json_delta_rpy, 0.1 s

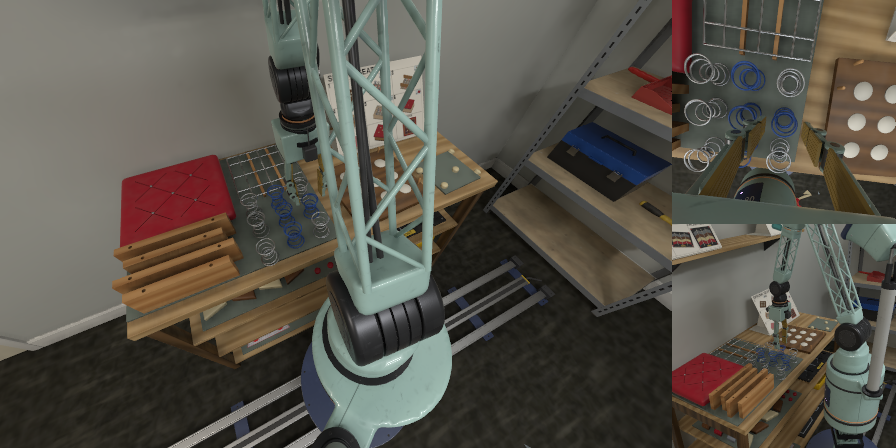R 376 -263 111, 0 0 -100, -53 -85 0, 72. Base. Head -58 54. Camera 19 148 687, 31 -50 -81, -85 -53 0

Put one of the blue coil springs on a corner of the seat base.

{"arm": {"position": {"x": 0.1, "y": -0.1, "z": -6.6}, "rotation": {"roll": 0.2, "pitch": 0.1, "yaw": 0.0}}}
